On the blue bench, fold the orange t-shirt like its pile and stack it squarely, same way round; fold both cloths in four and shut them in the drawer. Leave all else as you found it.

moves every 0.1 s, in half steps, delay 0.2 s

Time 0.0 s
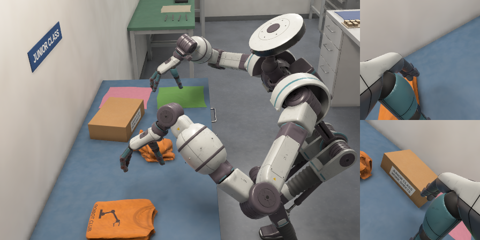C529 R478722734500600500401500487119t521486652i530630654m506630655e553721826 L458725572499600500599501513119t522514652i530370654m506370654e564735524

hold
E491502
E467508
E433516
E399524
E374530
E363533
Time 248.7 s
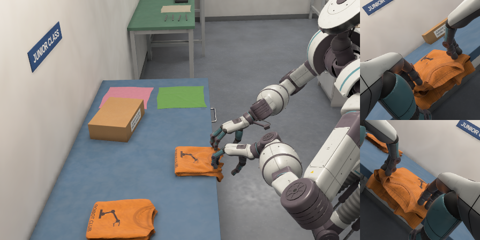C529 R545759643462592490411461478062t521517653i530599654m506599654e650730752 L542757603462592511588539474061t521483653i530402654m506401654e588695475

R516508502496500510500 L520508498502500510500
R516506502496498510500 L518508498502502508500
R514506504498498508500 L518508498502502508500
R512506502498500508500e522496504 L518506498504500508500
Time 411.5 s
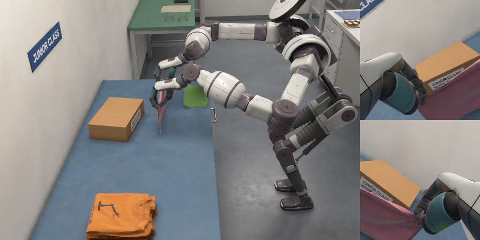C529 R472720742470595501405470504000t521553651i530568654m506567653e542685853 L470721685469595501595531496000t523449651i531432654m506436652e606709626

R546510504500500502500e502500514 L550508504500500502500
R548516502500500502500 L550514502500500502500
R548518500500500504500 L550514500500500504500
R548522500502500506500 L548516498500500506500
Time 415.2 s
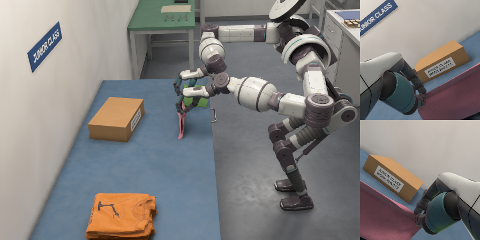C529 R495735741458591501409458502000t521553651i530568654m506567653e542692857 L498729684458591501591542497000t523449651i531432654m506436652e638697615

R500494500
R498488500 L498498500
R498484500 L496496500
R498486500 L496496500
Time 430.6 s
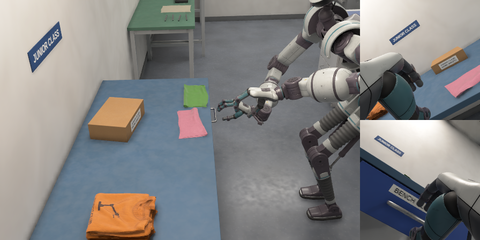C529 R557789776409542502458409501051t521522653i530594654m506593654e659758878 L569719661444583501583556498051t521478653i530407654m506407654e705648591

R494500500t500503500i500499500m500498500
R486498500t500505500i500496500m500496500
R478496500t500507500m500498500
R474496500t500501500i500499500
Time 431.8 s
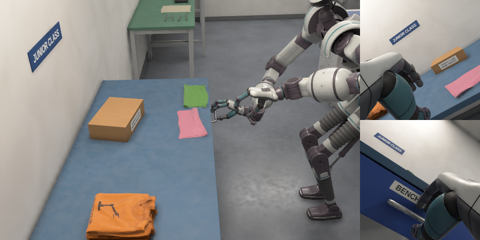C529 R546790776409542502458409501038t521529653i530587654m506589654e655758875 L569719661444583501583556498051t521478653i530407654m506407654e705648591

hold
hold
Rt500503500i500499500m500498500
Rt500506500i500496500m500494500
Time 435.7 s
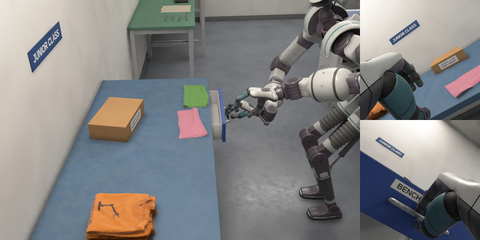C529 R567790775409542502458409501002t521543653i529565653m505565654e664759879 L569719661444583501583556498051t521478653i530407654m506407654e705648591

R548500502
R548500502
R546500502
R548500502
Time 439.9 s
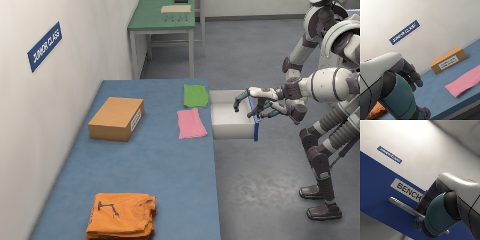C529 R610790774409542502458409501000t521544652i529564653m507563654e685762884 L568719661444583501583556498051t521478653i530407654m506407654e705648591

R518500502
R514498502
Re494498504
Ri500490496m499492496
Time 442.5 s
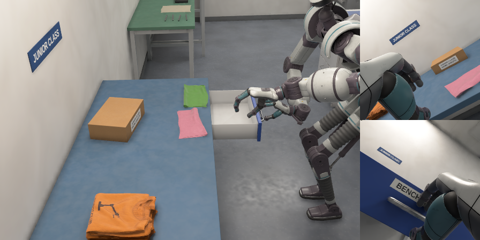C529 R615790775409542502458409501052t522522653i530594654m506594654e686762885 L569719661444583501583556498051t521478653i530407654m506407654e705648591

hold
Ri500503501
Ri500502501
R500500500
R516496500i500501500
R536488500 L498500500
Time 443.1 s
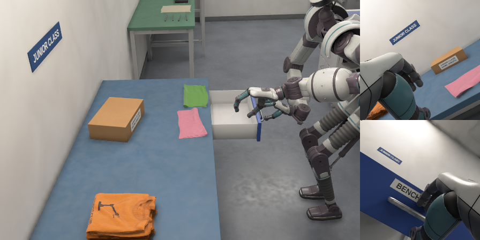C529 R615790775409542502458409501051t522523653i530595655m506593654e686762885 L569719661444583501583556498051t521478653i530407654m506407654e705648591

R544466488500500498500i500498499 L494500500500502498500
R540444472500500494500i500497499 L486500500500504498500
R524428456500500492500i500498500e502514480 L478502500500506496500
R508420448500498492500e490520468 L472504500500508496500
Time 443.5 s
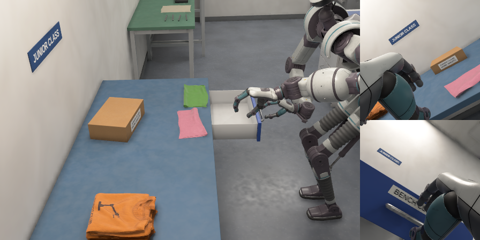C529 R621785773410543502457410501051t522523653i530595655m506593654e690762885 L568719661445583502583556497051t521478653i530407654m506407654e704648591

R497418444500498490500e486526458 L466504502500510494500
R493418442500498488500e486530448 L460504504500514494500
R481422440500498488500e475530440 L452502508498518492500
R467430440500496488500e465530432 L446506511498520490500
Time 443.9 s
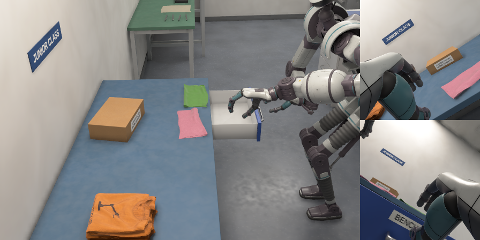C529 R623767760414551501449414501050t522523653i530594655m506593654e688768875 L560720661448585506585552490051t521478653i530407654m506407654e699653590

R455440440500496486500e457528430 L442508513500520490500
R447446444500496486500e453522430 L442508513500520492500
R448454450500492486500e449512444 L444508513498522492500
R448464458500488488500e446502461 L448510514496524490500
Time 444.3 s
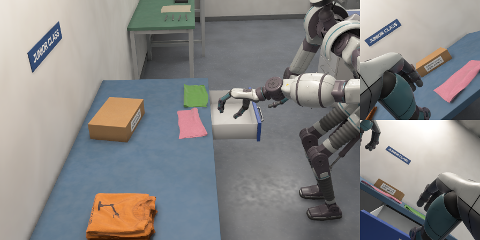C529 R614754748420559500441420500050t522523653i530594655m506593654e680774860 L549722664456589511586545477051t521478653i530407654m506407654e690666590

R442468463502486486500e440494471 L448510518494526490500
R430470463502484484500e430488473 L444510523494530490500
R420470461502482484500e422480475 L440514525494532490500e418570527
R416474461502482484500e420476481 L438516527494532488500
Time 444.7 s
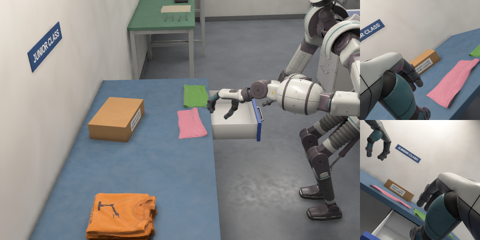C529 R604748740426567495434425494050t522523653i530594655m506593654e671775854 L540724668464592515584539462051t521478653i530407654m506407654e682680592

R416476465502482482500e420470485 L440514527494532488500
R420484471502480482500e426466495 L444516529494532488500
R424488473502478482500e428460505 L448514528492530490500
R428492477504474484500e428452517 L452512528492526492500
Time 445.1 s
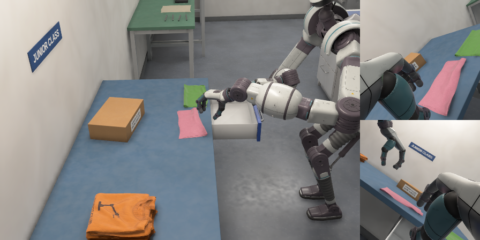C529 R585743731437576486426436482050t522523653i530594655m506593654e650768848 L526728674478596518574528439051t521478653i530407654m506407654e659697602

R432492481508472484500e428444527 L454512526492524494500
R434494485508470486500e430440531 L456514526492522496500
R434494485508468486500e432436533 L456512526492522496500
R436498485508468484500e434434531 L458512526492522496500
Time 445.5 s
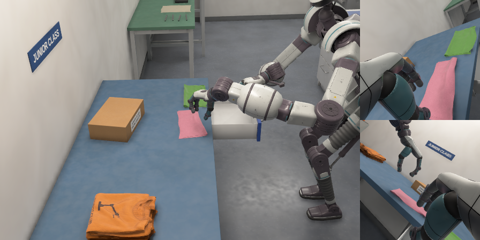C529 R573741726448583481424444466050t522523653i530594655m506593654e639761850 L518730679485598516564522426051t521478653i530407654m506407654e646702609

R438496485508468484500 L460510526492522496500
R440496487508468484500 L462512526492520496500
R440498489508470484500 L464510526492520494500
R440498489508470484500 L468510526492522494500
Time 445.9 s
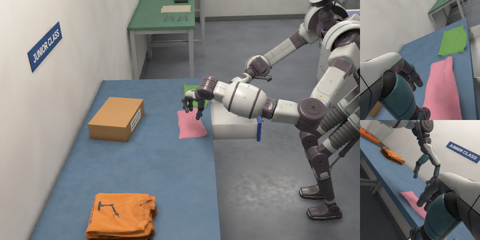C529 R560741722464590476430457443050t521523653i530594655m506593654e621744855 L509733686491599513550515415051t521478653i530407654m506407654e628705622

R442498489510470484500 L470512528492522496500
R442498491512470488500e444422501 L474512528494520498500
R444498489512470494500e450424494 L476512528494516498500
R446500489514470498500 L476512526494514498500
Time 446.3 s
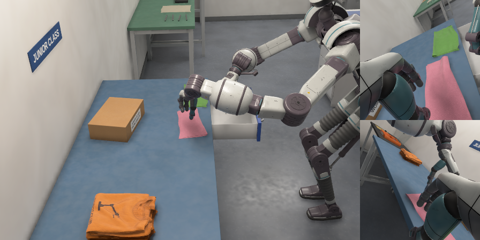C529 R549741719478595478441469426050t521523653i530594655m506593654e609728856 L503736691496600509536510407051t521478653i530407654m506407654e616704633

R450502490516470502500 L478512528494514498500
R452504490516470502500 L480512530494514498500
R454502488516470504500 L480512530494514500500
R454504488518470504500 L482510528494514500500
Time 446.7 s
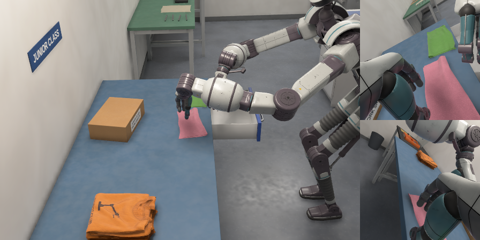C529 R539741716482597484460478411050t522523653i530594655m506593654e601715851 L498738697499600505526505404051t521478653i530407654m506407654e609702642

R456504488518470504500 L486514526494514500500
R458504488518472504500 L488514526494512498500
R460508490516470504500 L490516524496510498500
R462512492510468502500 L494518526498506500500
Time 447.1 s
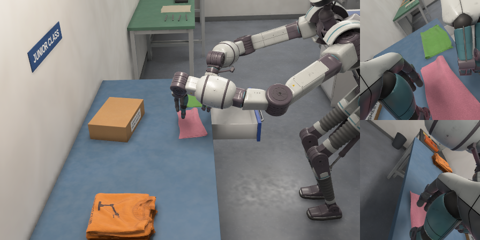C529 R530742714482598492478488403050t521523653i530594655m506593654e595708845 L495741702499600502517502401051t521478653i530407654m506407654e604701649

R462516492506468500500 L500522522
R468518492504470500500 L504520520
R474518494504476500500e490490462 L504516514
R480516498504482500500 L504514510e500504498
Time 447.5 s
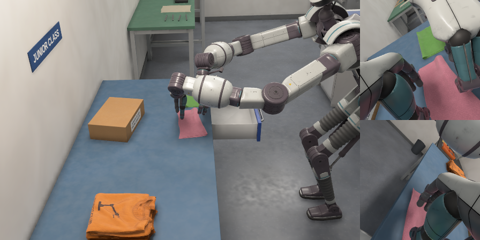C529 R522745713482598495502495400050t521523653i530594655m506593654e592704834 L495745707500600500513500401051t521478653i530407654m506407654e601702654

R488510498502488502500 L502510508
hold
R500502500
hold
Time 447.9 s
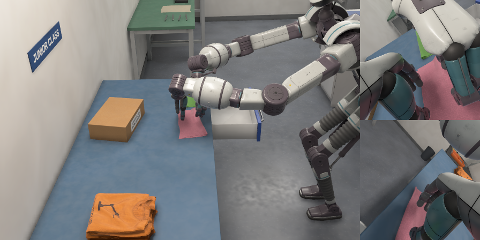C529 R519748712482598494514497401050t521523653i530594655m506593654e590703828 L495747709500600500513500401051t521478653i530407654m506407654e601703654

hold
R496506500 L502506500
R494512500 L506512502
R492518498 L508522502
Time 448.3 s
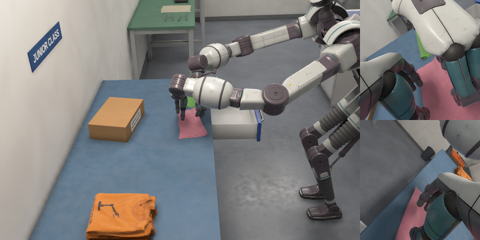C529 R519748712482598494514497401050t522523653i530594655m506593654e590703828 L495747709500600501513501401051t521478653i530407654m506407654e601703654

R490524498 L506528502
R492528500 L504530502
R496530502 L502528502500502500500
R498528502 L502524502
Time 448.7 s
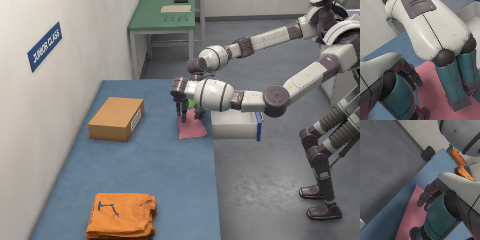C529 R517752712482598494514497401050t521523653i530594655m506593654e590704826 L497752710500600501513501401051t521478653i530407654m506407654e603706653

R500526500 L502518500
R500518500 L500512500
R500512500 L500508500
R500506500 L500506500
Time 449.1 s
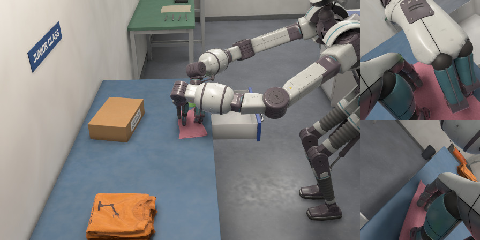C529 R517758712482598494514497401050t521523653i530594655m506593654e591707825 L497757710500600500512501401051t521478653i530407654m506407654e603708654

hold
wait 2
R500504500 L500502500
R498508500 L500506500
R500510500 L500508500
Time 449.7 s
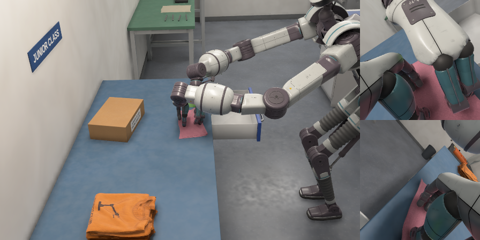C529 R517759712482598494514497401050t521523653i530594655m506593654e592708825 L497758710500600500513501401051t521478653i530407654m506407654e603708655

R500508498 L500506500
hold
hold
hold
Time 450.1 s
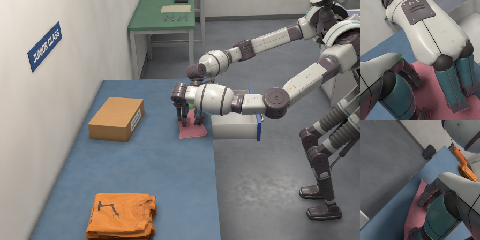C529 R517760712482598495513497401050t521523653i530594655m506593654e592709825 L497758710500600501513501401051t521478653i530407654m506407654e603709655

R498508500t500503500i500496500m500497500 L498506500t500497500i500503500m500503500
Rt500506500i500492500m500493500 Lt500494500i500507500m500506500
Rt500510500i500489500m500490500 Lt500490500i500510500m500510500
Rt501509500i500494500m500495500 Lt500496500i500502500m500501500
Rt501504500i500495500m500496500 Lt501487498i500508498m500503499
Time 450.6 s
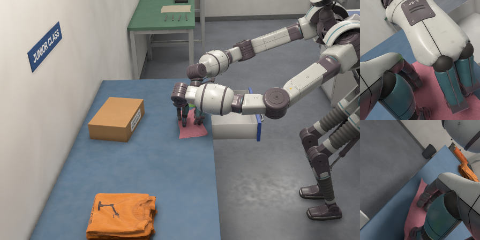C529 R517760712482598495513497401043t520525653i530589655m506588654e592708824 L497758710499600501513501401044t521475653i530411655m506411654e603709655

R500508500t501503500 Lt502478494i500514496m500506498
Rt501503500i500495499 Lt502476494i500516496m500509498
Rt502513497i500489497m500495498 Lt502483495i500511497
Rt503520495i500485496m500492498 Lt501492498i500506499m500505499
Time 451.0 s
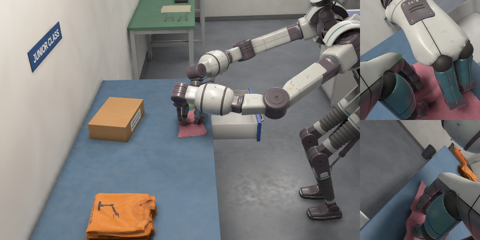C529 R517760712482598494514497401031t520531653i530583655m506583654e592709825 L497759710500600500513501401017t522457650i530423652m506418653e603709655

Rt502515496i500490497m500494498 Lt500498500i500503500m500503500
Rt501504499i500497500m500498500 Lt499503502i500500501m500501501
Rt500496502i500502502 Lt499505503i500499502
Rt500494502i500503502m500501501 Lt499506503i500499502m500500502
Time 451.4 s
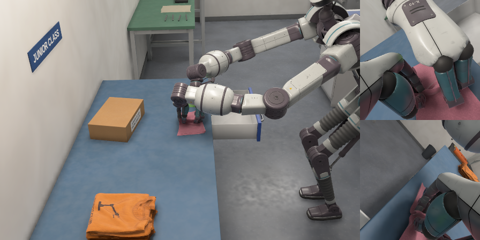C529 R517760712482598494514497401005t522548649i530570651m506576652e592709824 L497759710500600501513501401004t523450648i530428651m506424652e603709655

Rt500494502m500500501 Lt499506502i500499501
Rm500499501
Rt500496502m500499501 Lt500503501i500499501m500500501
Ri500503501 Lt500502501i500499501
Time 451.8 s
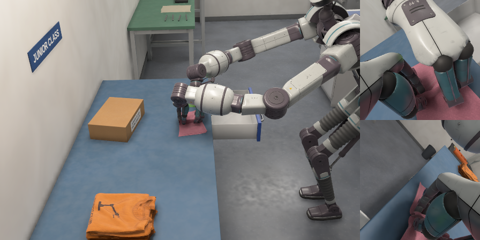C529 R517760712482598494514497401011t522543651i530571653m506577653e592709825 L497759710500600501513501401010t522456651i530427653m506424653e603709655

Rt500497501 Lt500502501i500499501
Lt500502501
Ri500501501
Rt500504499i500497499m500497499 Lt500495499i500503499m500502500
Rt501513497i500492498m500495498 Lt501486496i500509497m500505499
Rt502522493i500486495m501492497 Lt502478492i500515494m500508497
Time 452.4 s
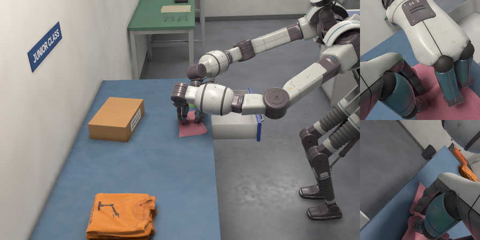C529 R517760712482598494514497401014t522540652i530573654m506576654e592709825 L497758710499600501513501401014t522459653i530426654m506425654e603709655

Ri500488496 Lt502480492
Rt502516494i499489496m501494498 Lt502485494i499510496m500505498
Rm500494498
Rt502516494i499489496m500493498 Lt502485495
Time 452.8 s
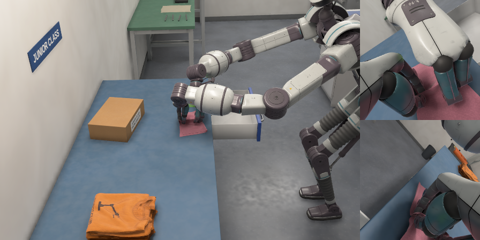C529 R516760712482598494514497401001t522548651i530568652m506572653e592709824 L497759710500600501513501401000t522449650i530431652m506431652e603709655

Rt502517494i500488496 Li500512496m500502500
Rm500493498 Lt502485494
Rt502518493m500493497 Lt502484494i500514496m500503500
R500502500t502519493i499487495m500492497 L498498500i500514495m500504499
R500494500 L500492498
R500482500 L500482498t502482493i500514495m501504499
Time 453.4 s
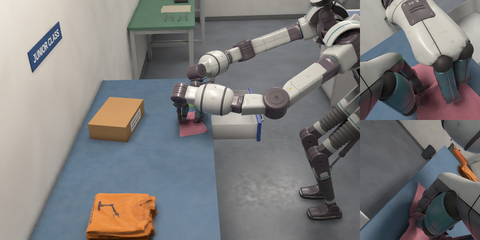C529 R517760712482598494513496401000t522548651i530567653m506571654e592709825 L497759710500600500513500401000t522449651i530431653m506433652e603709655

R500470500t502516494i500489496 L500470500
R500464500t501510497i501493498m501495498e492476504 L500464500t502482493
R500464502t501506499i501495499m501497499 L500464500i498515494
R500464502 L500464500m500504498e496480492
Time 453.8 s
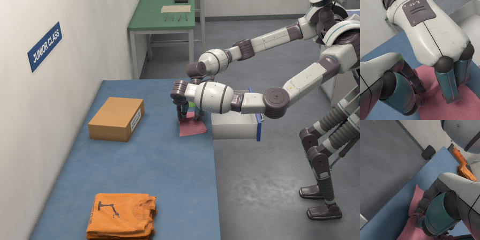C529 R517756712482598494514497401000t521548651i529567653m505570654e591708825 L497754710500600500513501401000t522449651i531432654m507435652e603708654

R500466500t501508498m500496499 L500466502t502481492
R500466500i499494498 L500466500
R502470500 L500470500
R500478500t501509497m500495498 L500476500
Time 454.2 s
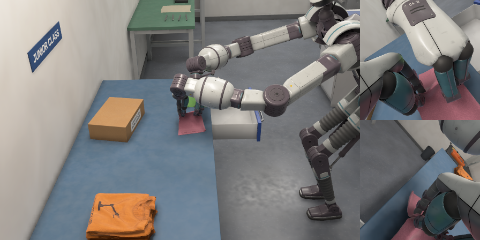C529 R516748712482598494514497401001t522547652i530567654m506570654e590703826 L497747710500600500513500401000t521449651i529432654m506435652e602704653

R500484500 L500484502
R500490500 L498490500
hold
hold
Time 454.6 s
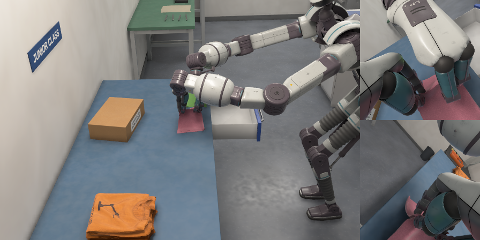C529 R517744712482598494514497401001t522547652i529567654m505570654e589701826 L497742710500600500513500401000t521449651i529432654m506435652e602702652

hold
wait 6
R500486500 L500488500
R500472500 L500472500
R500452500 L500452500
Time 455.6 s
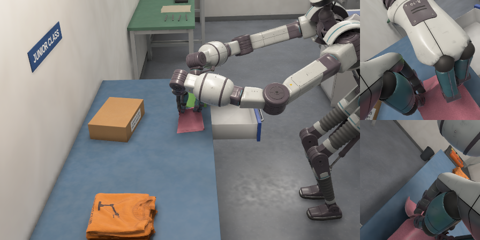C529 R517743712482598494514497401001t522547652i529567654m505570654e589701826 L497742710500600500513500401000t521449651i529432654m506435652e602702652

R502442500e490466500 L502442500
R502436500e488460500 L500434500
R504436500 L502434500
R516444504 L516444504
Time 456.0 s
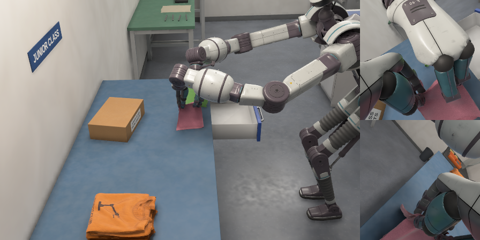C529 R517735712482598494514497401001t522547652i529567654m505570654e588696827 L497733710500600500513500401000t521449651i529432654m506435652e601698652

R530450508500502498500 L530450508500502500500e510484476
R546464512500504498500 L546464514500504500500e518494468
R556476513500504500500t501510497i500493498 L554474517500504500500e522506468
R560490517500504500500 L558490521500504498500e526514468
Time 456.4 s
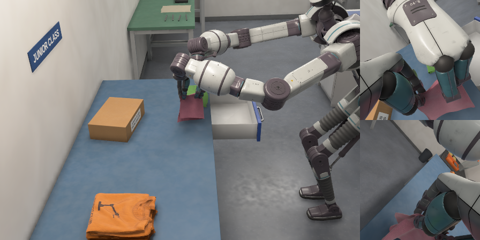C529 R521721713483598495513497401001t522547652i529567654m505570654e587690831 L501720711499600500512500401000t521449651i529432654m506435652e602693647

R558498519500504498500t501513496i500491497m501494498 L558498523502504498500e526514470
R558504521500504498500t502516495i500490496 L560504523502506498500
R558504523500504498500t502519493i500488495m501493497 L560504525
R560504523t502522492i499487494m501491496 L560504525500504498500
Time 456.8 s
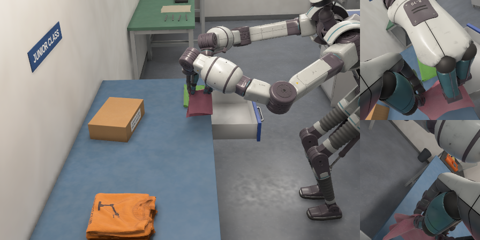C529 R532719716482598495510497401001t522546652i530566654m505569654e589691839 L512717715499600500509500400000t521449651i529432654m506435652e606696642

R558502523500504500500t502524491i499485494e512504544 L558504527500504498500
R558504525e512500544 L558504527502504498500
R558506525500504498500 L558506529502504498500
R558506525500504498500m500490495 L558508527500506498500
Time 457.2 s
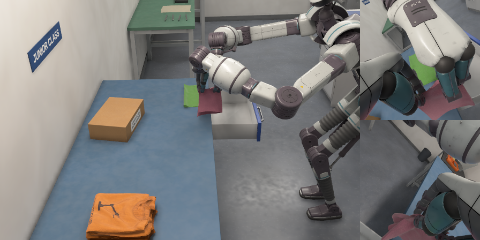C529 R545720721482598495507497400000t522547652i530566654m506569655e592694849 L525718720499600500506500400000t521449651i529432654m506435652e612699637

R556510525498504498500 L556510529
R554514527496504498500 L554514531498504498500e514504486
R554520527496502498500t502524491i498484493 L554520531496504498500
R550526528496502498500 L552526530494504500500
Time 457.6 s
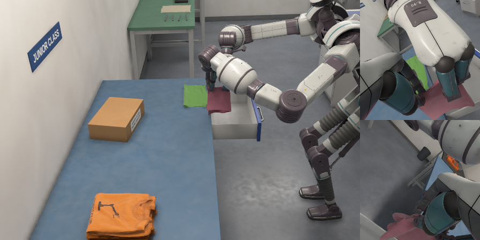C529 R557721726482598495504496400000t522547653i531565654m506569655e596695858 L537719726499600500503500400000t521449651i529432654m506435652e616702633

R546532526496502498500t502522492i499486494m501491496 L548532530494504500500
R544538526494504498500t502518494i501488495m501493497 L544536528496504498500
R542542526494504500500t502512496i501492497m500495498e534528544 L542542526496504498500
R536548524494502500500t501511497i500493498e534530540 L536548524494502500500
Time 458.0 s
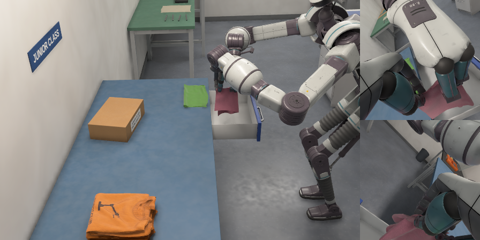C529 R568726732482598493502493400000t521547653i528566654m506569654e601701867 L548725732499600495501495400000t521449651i529432654m506435652e618703631

R528552518492502498500e536534536 L530552522492502500500
R522562514492502498500 L522558516492502498500
R514562512490500500500m501494498 L514558512492502500500
R510558510490500500500i500492497 L510558508492500500500
